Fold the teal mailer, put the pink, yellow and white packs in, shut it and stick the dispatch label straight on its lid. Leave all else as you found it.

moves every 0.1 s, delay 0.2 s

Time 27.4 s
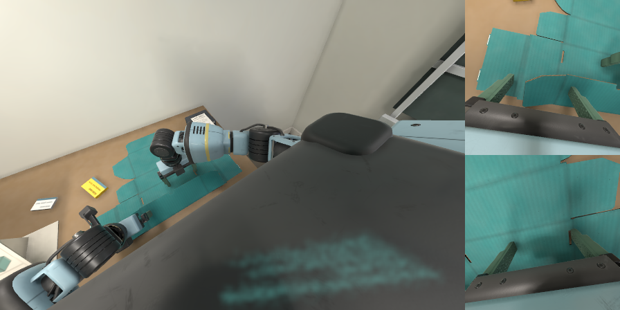C552 R446644331500600501581500558109e523586329 L414638284474587542583499555110e383588199

hold
hold
hold
hold
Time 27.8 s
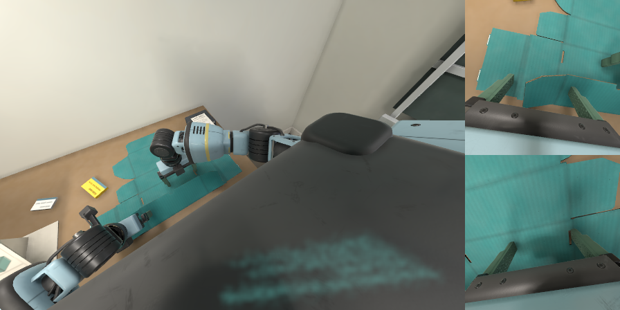C552 R446644331500600501581500558109e523586329 L414638284473587542583499555110e383588199

R502513500500500498500 L505495497499497501465
R502511501 L515488488e501501504
R501510502500501499500 L524487477e502502500
R501508502500502500500 L524489469e502504494
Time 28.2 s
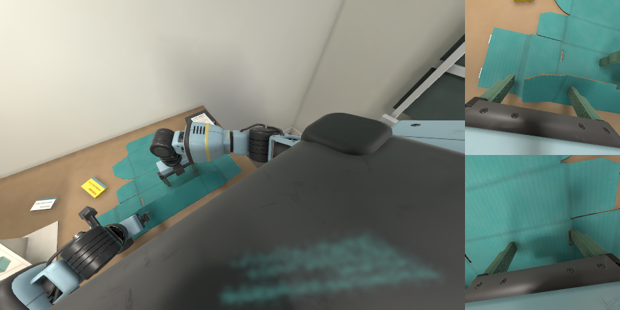C552 R446644331500600500581500558109e523586329 L416636283473587542583499556099e384588199

L513497464496500497500
R501508502 L497505463492500495500
L481514471490500493500
L473521484490500493500
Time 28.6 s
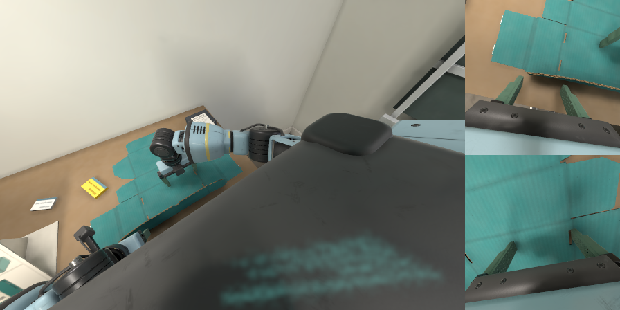C552 R446644331500600500582500558110e523586329 L423632269473589538582500558075e384589195

L472522499492500495500
L476518509495501496500
L480507518
L483496524e497495516
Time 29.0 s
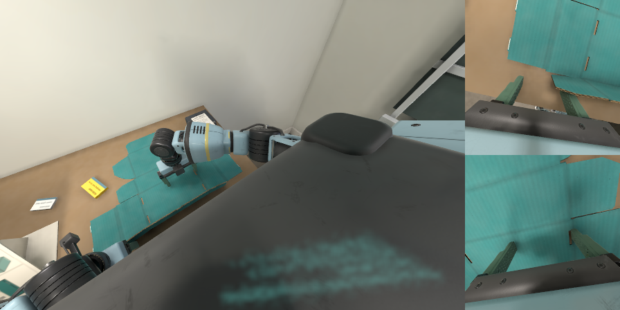C552 R446644331500600500582500558110e523586329 L412640263481595526582500557075e380583185

L489492529
L497491532
L507493531
L514495530
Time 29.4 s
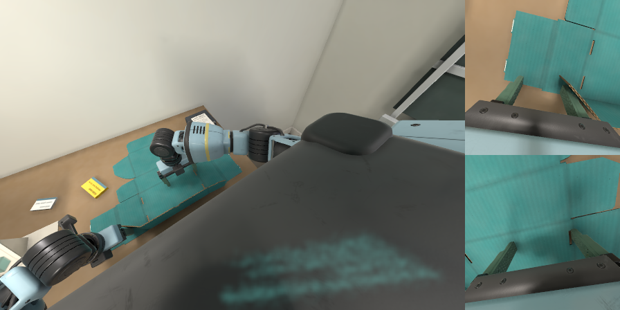C552 R446644331500600500582500557110e523586329 L406639274483595526582500557075e379581191

L520498525
L525500520
L530504512
L531506505e512510519
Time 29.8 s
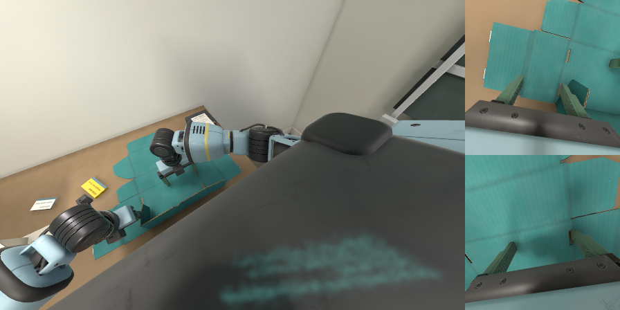C552 R446644331500600500582500557110e523586329 L413637286483595526582500557074e383585204

L527507498e509508512
L521506495
L513505494
hold
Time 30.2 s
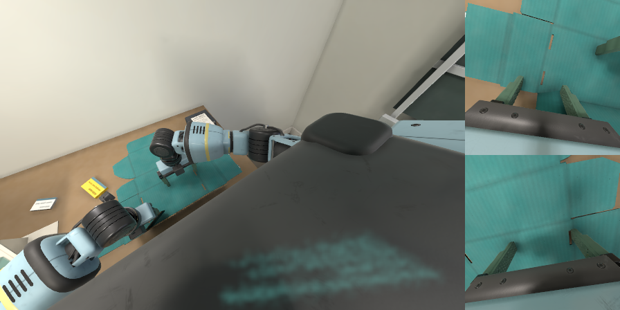C552 R446644331500600500582500557110e523586329 L425639287483595526582500557075e387589212

L495498504
L486493510499500500500
L474489516
L466489519
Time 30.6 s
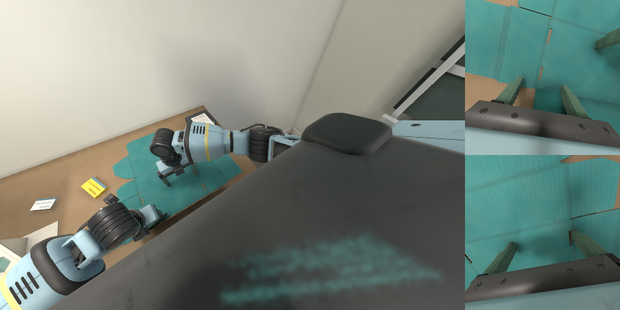C552 R446644331500600500582500557110e523586329 L426639287482595526582500557075e388590213

L460491519499500499500
L457495517497500498500
L452500513493500497500
L449505508489500495500e493484508
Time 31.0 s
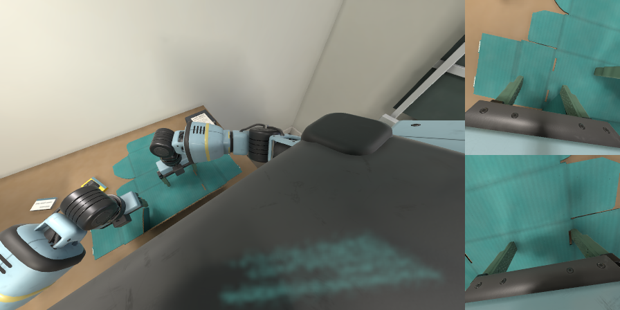C552 R446644331500600500582500557110e523586329 L411634294483596524582500557075e385585213

L448507506487499494500
L450507506487499494500
L456506505489500495500
L464505504491500496500
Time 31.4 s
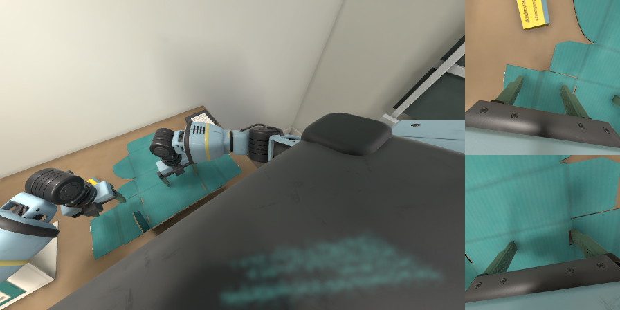C552 R446644331500600500582500557110e523586329 L389636297491599508582503558075e382579217

L480503502
L493501502
hold
hold
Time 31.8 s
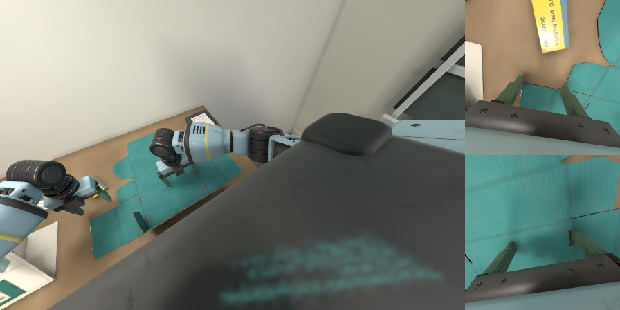C552 R446644331500600500582500557110e523586329 L377637298496600497582504557075e384576224

hold
L500501500499500500500
L500503500
L501511502
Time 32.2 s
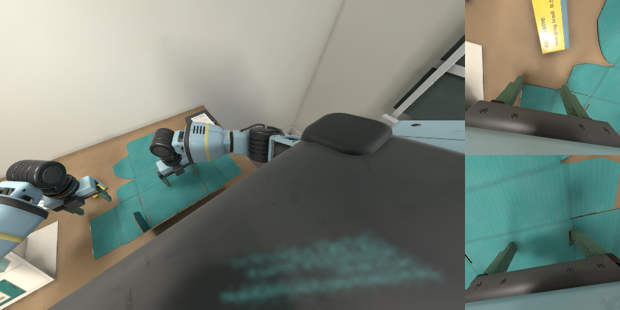C552 R446644331500600500582500557110e523586329 L377637298496600497582505557075e384576224

L502520504500501500500
L502520504
L501514502
L503508503
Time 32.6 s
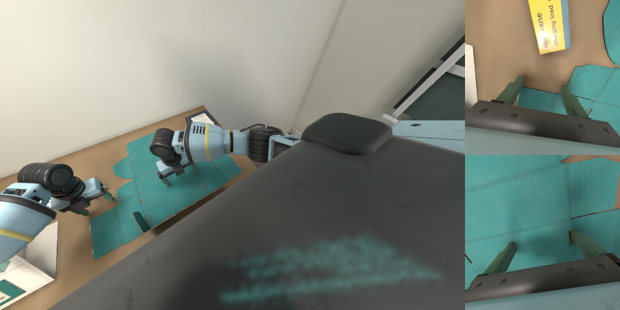C552 R446644331500600500582500557110e523586329 L377643299496600497582505556075e385577225

L504503504
L505501504
L505498504
L504494504
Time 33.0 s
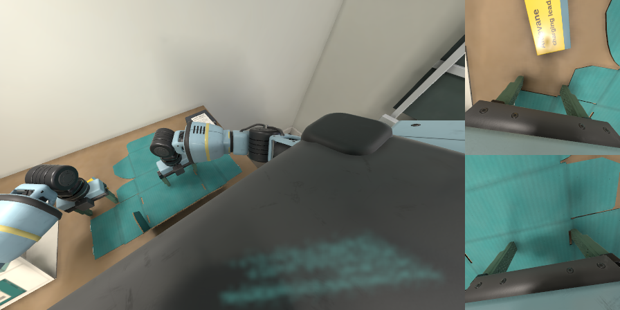C552 R446644331500600500582500557110e523586329 L378645300496600497582505557074e386579226

L505490504
L506484505
L509480507
L512478509e498490507
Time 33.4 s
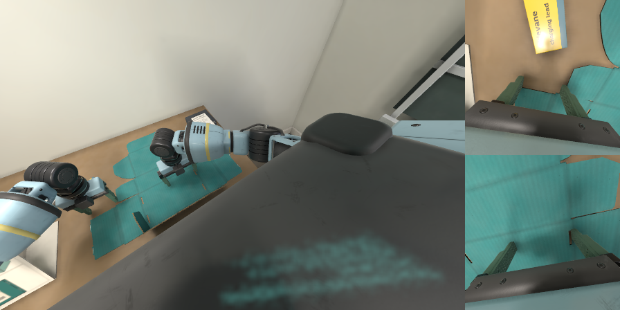C552 R446644331500600500582500557110e524586329 L379642300495600496582506557073e386578226

L516480512
L522486516502501497500
L527495519503500495500
L531502522
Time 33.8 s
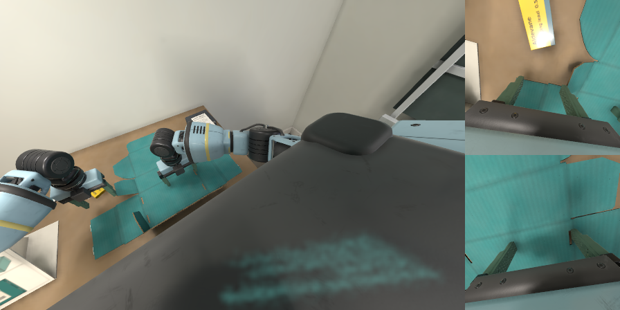C552 R446644332500600500582500557110e523586329 L383632303495600496582506557073e385574229

L529506521501500499500
L526506519
L524511517
L521518515
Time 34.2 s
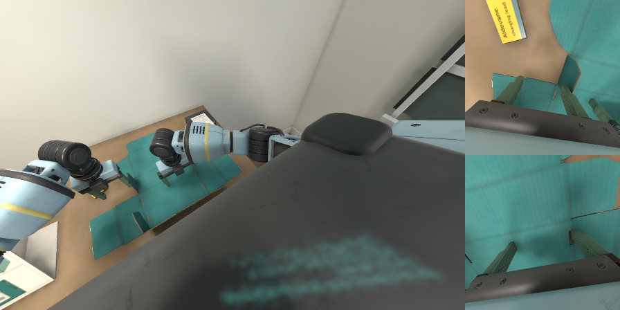C552 R446644331500600500582500557110e523586329 L395632311500600499582501557075e390575234

R502506502 L517522513
R502494502 L511520509
R503479502e504490508 L506513505
R509465502e510486513 L502502501
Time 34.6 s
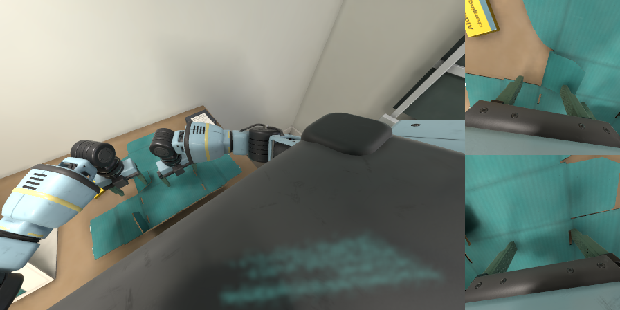C552 R446644331500600500582500557110e523586329 L404640317500600499582501557075e397579241

R520462502500501500500e519488515 L501493498
R533468504e530492516 L508485495e493494496
R542474506 L517480493
R547479504 L529487492
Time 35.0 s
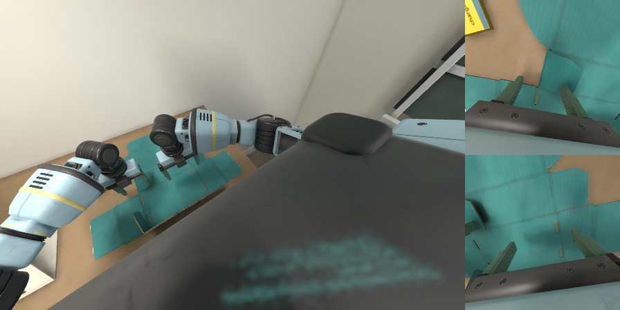C553 R453630332500600501583500556110e528582333 L405640317500600500582501557075e398579241

R548482500 L536501493
R548485493e545490510 L530517498
R548490485e545486509 L519528503
R546496477e543491503 L509529504
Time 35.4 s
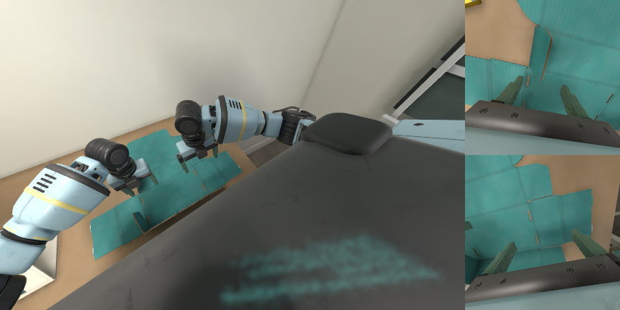C553 R472621333500600500583500556110e546580339 L417636314499600500583501556075e397580240

R544500472e540497498 L503522502
R543501470500500500500 L500511500
R541506472501500500500
R530520479505500503500
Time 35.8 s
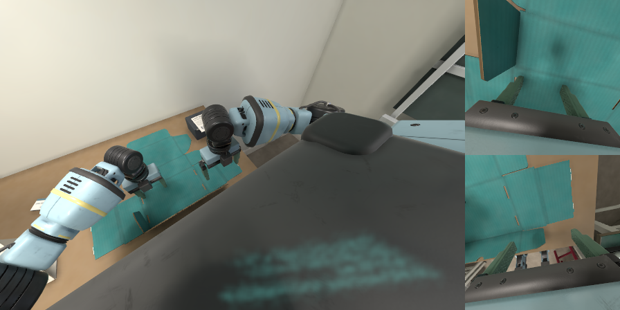C552 R492619323500600501583500556110e564576341 L421645316500600500583500556074e402584243

R518534485509500506500
R507537492511500507500
R499531498510500506500
R497518501505499504500
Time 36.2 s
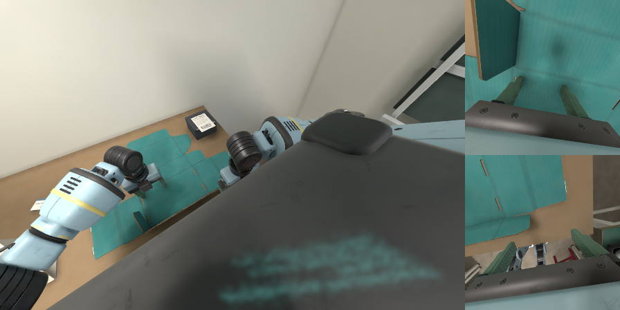C552 R504629314493599510583500556110e579579336 L421645316500600500583500556074e401584242

R498506501
R499500501500500500500
hold
hold
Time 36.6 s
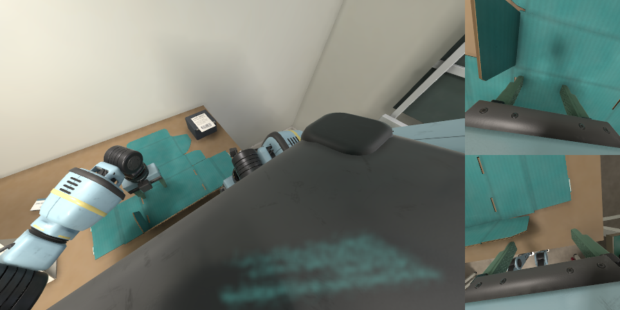C552 R503635314488598517582500557110e581582333 L421645316500600500583500556074e402584242

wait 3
R499501502
hold
R499501502
hold
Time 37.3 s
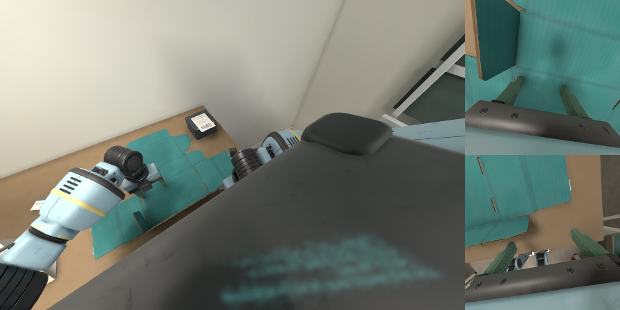C552 R503635314488598517582500557110e581582333 L421645316500600500583500556074e402584242

hold
R495508509503500502465
R489515518506500504500
R487515524506500504500
R486509526505500503500
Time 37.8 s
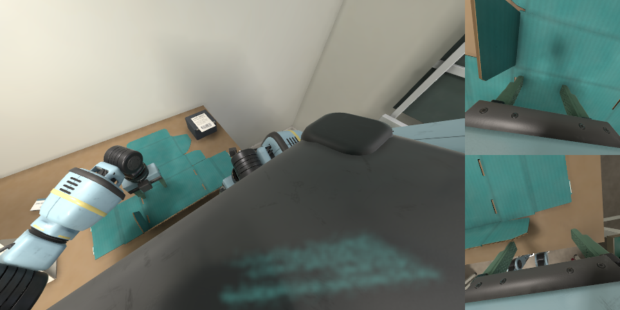C552 R503636315488598518582500557110e581583333 L421645316500600500583500556074e402584242

R484501526e492496506
R480494524
R475491519
R471491512500500501500
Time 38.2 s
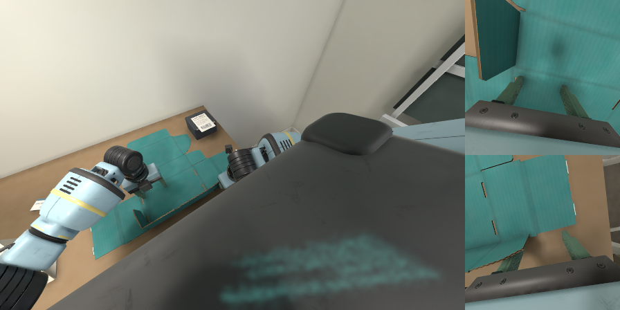C552 R496640326483595525582500557075e579583334 L421645316500600500583500556074e401584242

R469494503
R468496496
R470498488
R474501482e470508498
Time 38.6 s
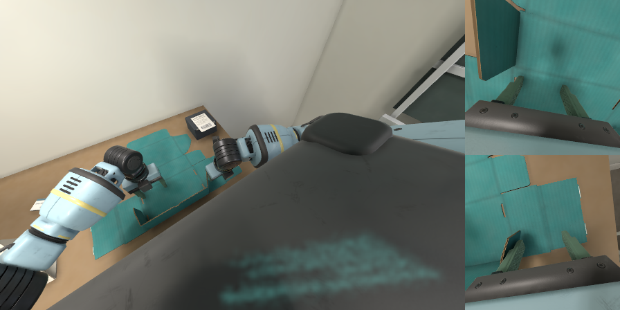C552 R484637331483595526582500557075e569584336 L421645316500600500583500556074e401584242

R480504476
R486506473
R493506475
R498506480
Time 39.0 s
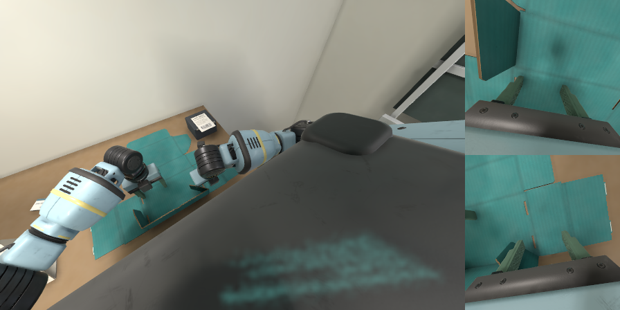C552 R473637323482595526582500557075e556588335 L421645316500600500583500556074e402584242

R500505488
R501502496
R499497508
R496492520
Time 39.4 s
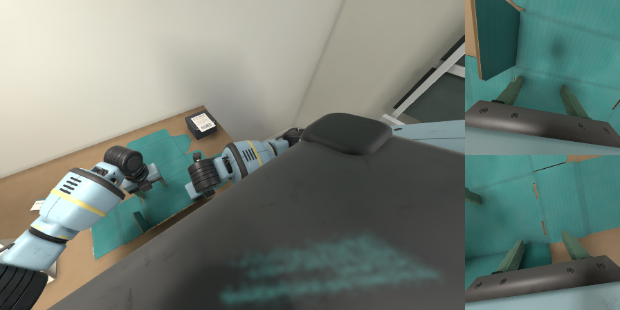C552 R472639315482595526582500557075e552592332 L421645316500600500583500556074e402584242

R495489531
R495488539
R496491544498500499500e505482512
R500495547497501497500
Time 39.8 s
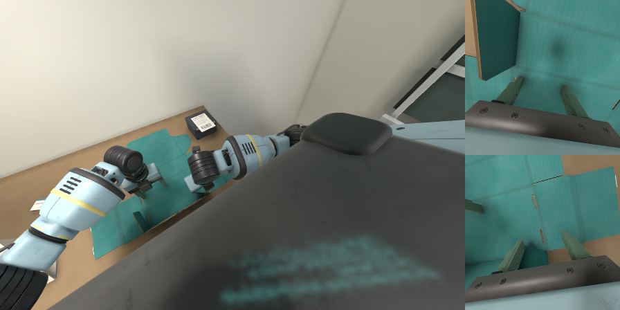C552 R471636322482595526582500557075e553589334 L421645316500600500583500556074e402584242

R506500549494501494500
R511505549491500492500
R513507550490500491500
R513507548490500490500
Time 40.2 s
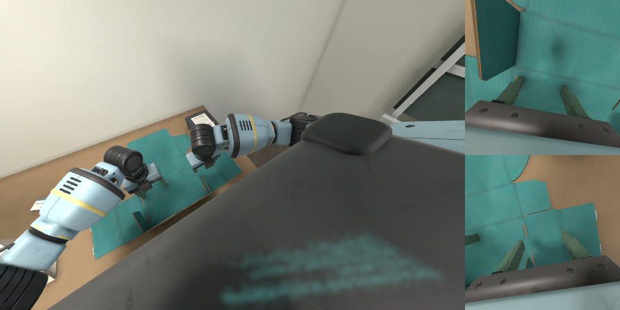C552 R471634342487597521583498556075e555582339 L421645316500600500583500556074e402584242

R512507542491500491500
R509505533493500494500
R505503519496501497500
R501501507
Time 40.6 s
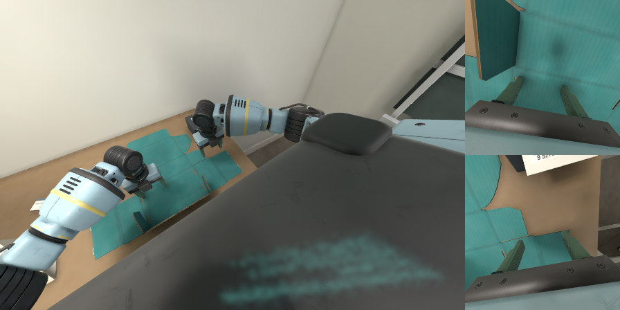C552 R477636362501600507582495557075e551578341 L421645316500600500583500556074e402584242

R500501502500500499500
R500501501
hold
hold
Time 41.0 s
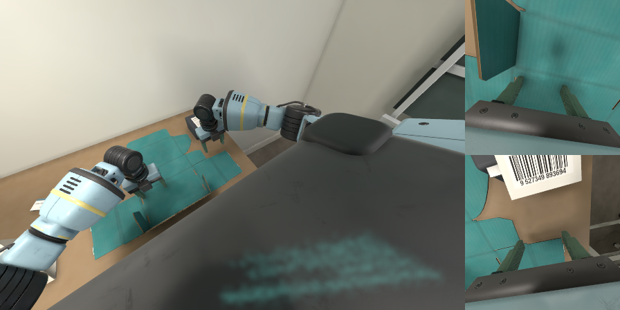C552 R478637367504600503583495556075e549577341 L421645316500600500583500556074e401584242

hold
hold
hold
R500502501
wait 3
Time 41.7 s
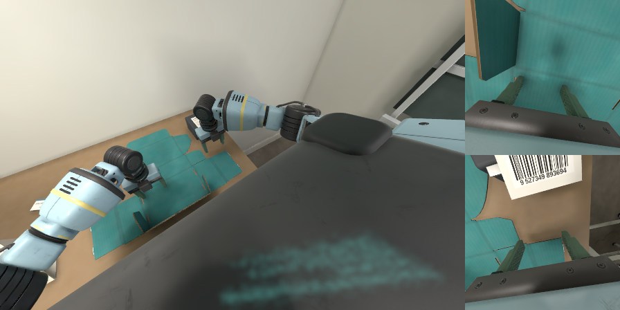C552 R478637367504600503582495556075e549577341 L421645316500600500583500556074e402584242

R499511501
R498521500
R497521499
R497514500
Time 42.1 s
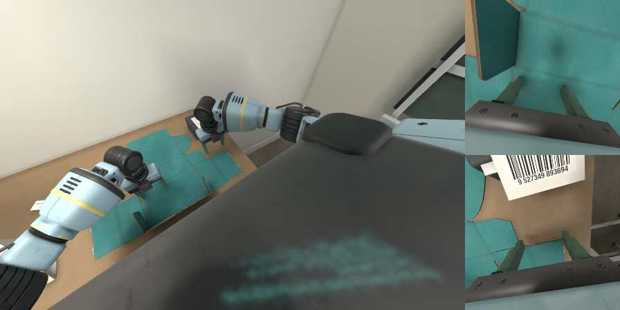C552 R478640367504600503582495556075e548578341 L421645316500600500583500556074e402584242

R496507499
R496503498
R495500497
R495497497
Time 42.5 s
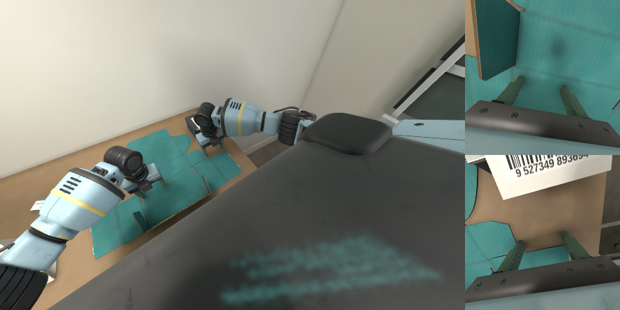C552 R477644366504600503582495556074e547580339 L421645316500600500583500556074e401584242

R496493499
R495489498e500493504
R493483497e499491504
R490478495e497491503
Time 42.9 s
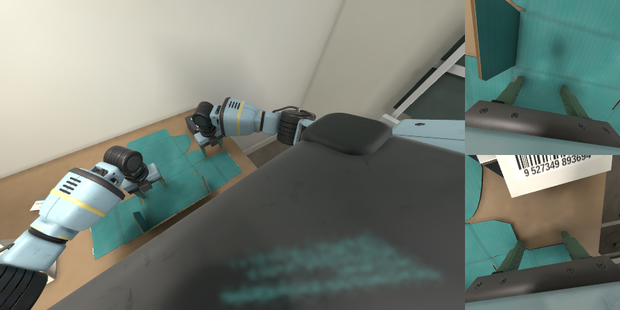C552 R476642365505600503583494556074e546580339 L421645316500600500583500556074e401584242

R486477492
R483480489499500502500
R476488485498500504500
R471497482497499505500
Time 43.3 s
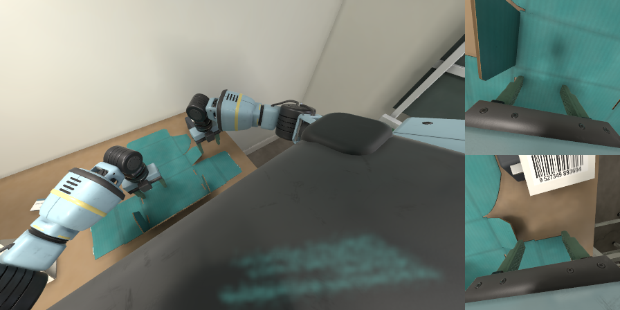C552 R473633363505600503583494556074e545576341 L420645316500600500583500556074e401584242

R468505479
R470506481499500501500
R472509483
R475515485
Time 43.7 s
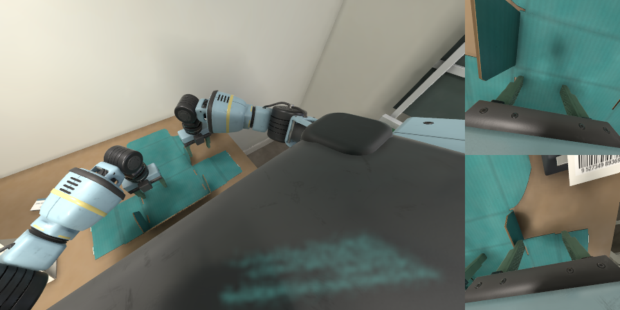C552 R462632355500600500582500557075e539577340 L421645316500600500583500556074e402584242

R480521487
R485524490 L500508499
R491519495 L500498499
R496509498 L499486499
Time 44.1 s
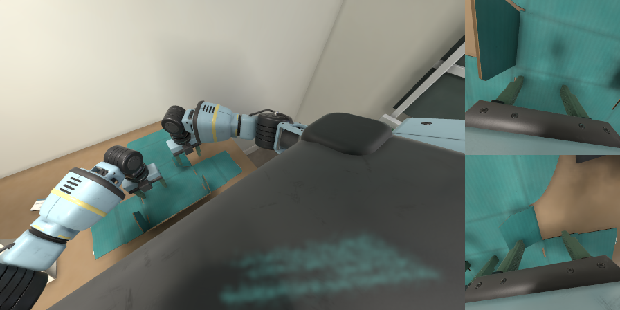C552 R452639349500600500582500557075e529579335 L421645316500600500583500556074e402584242

R501492501 L496470498
R505478503e506488508 L492461496
R506467506e506483511 L484461495499500499500
R504464508498500499500 L477465498498500498500
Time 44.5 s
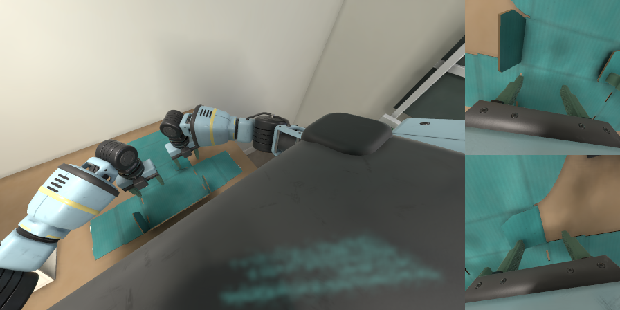C553 R451639348500600500582500557075e527581333 L420636315500600500583501556075e400581242

R494474511494500496500 L470481507496500498500
R485487515492500494500 L466497518495500497500
R487496510494500496500 L468506521495500496500
R495499504 L472506519496500497500
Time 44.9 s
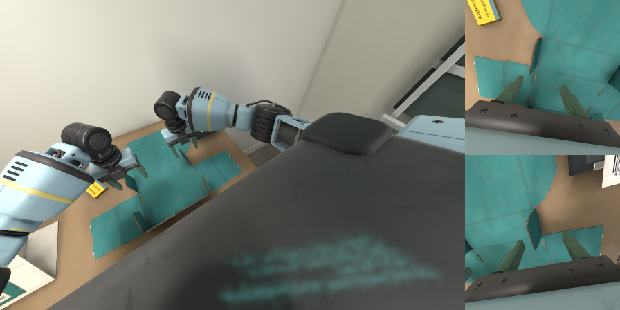C552 R450626353503600495582500557075e525573337 L409624317502600496583500556075e395574242

L484504511497500499500
R501501500500500500500
hold
R499501499
